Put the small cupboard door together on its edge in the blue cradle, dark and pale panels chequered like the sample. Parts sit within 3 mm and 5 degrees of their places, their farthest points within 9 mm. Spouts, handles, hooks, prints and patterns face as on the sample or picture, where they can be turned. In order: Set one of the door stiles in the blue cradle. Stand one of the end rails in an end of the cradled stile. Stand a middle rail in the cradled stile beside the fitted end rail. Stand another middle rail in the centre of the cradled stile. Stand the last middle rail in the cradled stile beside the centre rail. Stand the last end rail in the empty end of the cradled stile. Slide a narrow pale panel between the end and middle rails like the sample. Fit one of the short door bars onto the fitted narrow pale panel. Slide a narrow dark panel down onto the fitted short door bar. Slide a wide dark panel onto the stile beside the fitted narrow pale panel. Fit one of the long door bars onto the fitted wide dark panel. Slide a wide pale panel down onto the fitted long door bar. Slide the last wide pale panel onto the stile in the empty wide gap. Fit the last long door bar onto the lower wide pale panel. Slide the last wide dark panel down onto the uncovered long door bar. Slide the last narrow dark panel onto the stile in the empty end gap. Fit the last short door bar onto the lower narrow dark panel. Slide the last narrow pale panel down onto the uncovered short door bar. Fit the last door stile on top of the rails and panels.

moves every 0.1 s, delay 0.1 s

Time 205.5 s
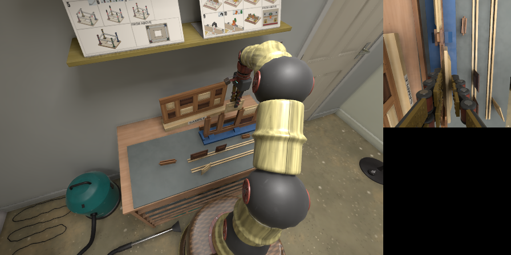C552 R560660417500600499533499405013e547554319

R500497503
hold
hold
R499499499
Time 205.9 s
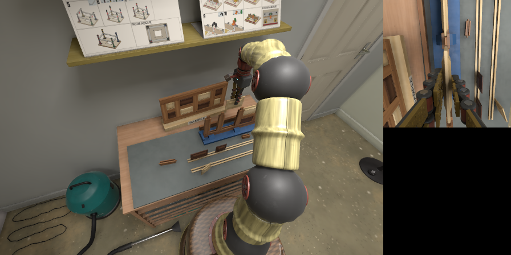C552 R561659420500600500533500405013e548555321

hold
hold
R499498498
hold
hold
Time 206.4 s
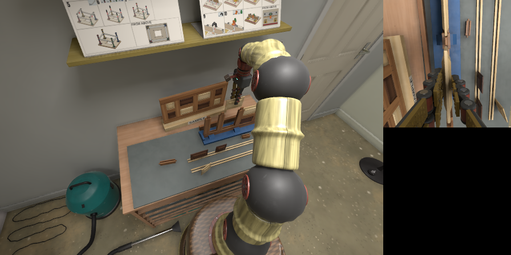C552 R561659420500600500533500405013e548555321

R499498498
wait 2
R499500498
R499502498
R499505498
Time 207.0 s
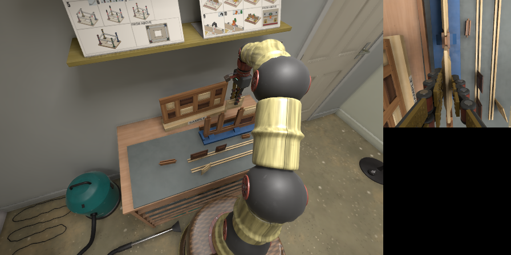C552 R561659420500600500533500405013e548555321

R499506499
R499507499
R499508499
R500509498
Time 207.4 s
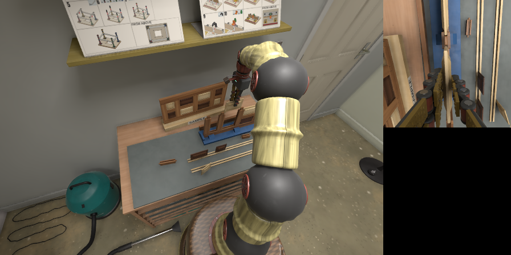C552 R560663420500600500533500405013e548556322

R500510498
R500510498
R499510498
Re499511505
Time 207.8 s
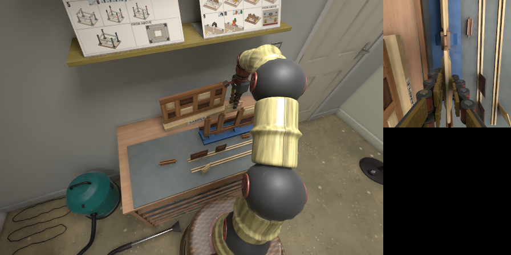C552 R561668420500600500533500405013e548557323

R499501498
hold
hold
R500502499
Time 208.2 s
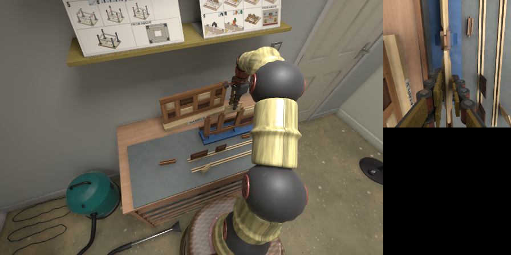C552 R560669420500600500533500405013e548559323

R500507499
R499516499
R499523499
R499534499
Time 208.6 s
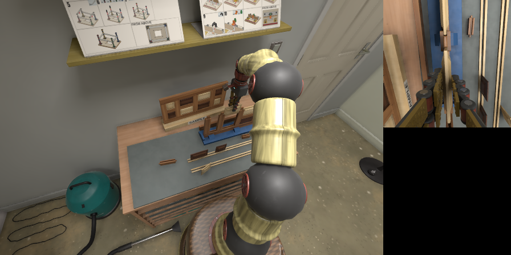C552 R560674420500600500533500405013e548560324

R500540498
R500545498
R499542499
R499537498
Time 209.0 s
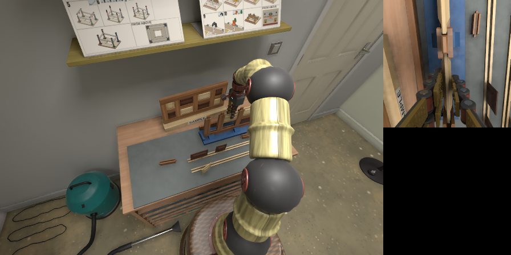C552 R561694420500600499533499405013e549568331

R499529498
R500518499
R500511499
R500506499
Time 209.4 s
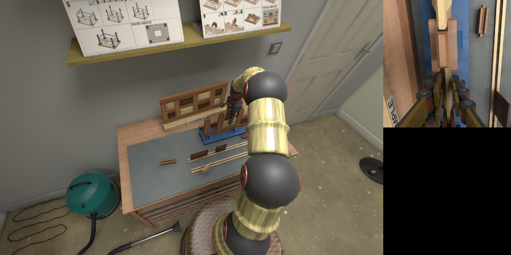C552 R561703419500600500532500405013e549572334

R499505498
R499504498
R499504498
hold
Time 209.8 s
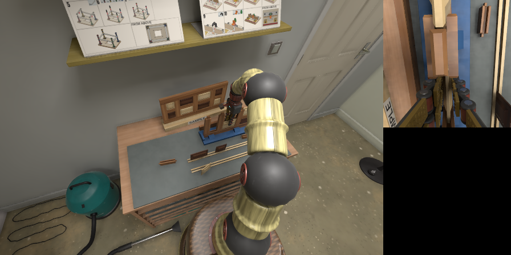C552 R561706419500600500532500405013e549574335

R500500499
hold
hold
R499500498500500500520
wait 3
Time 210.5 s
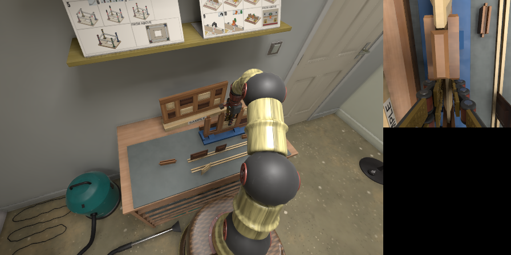C552 R561706420500600500532500405013e549574336

hold
hold
hold
hold
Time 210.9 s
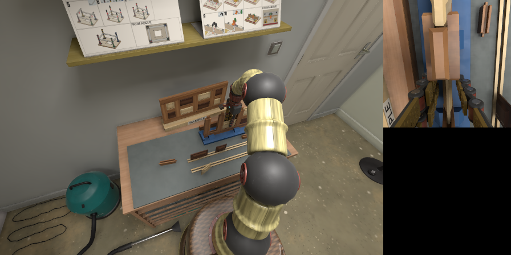C552 R561707419500600500532500405033e549574335

R500497499
R500493499
R500487499
R499476499
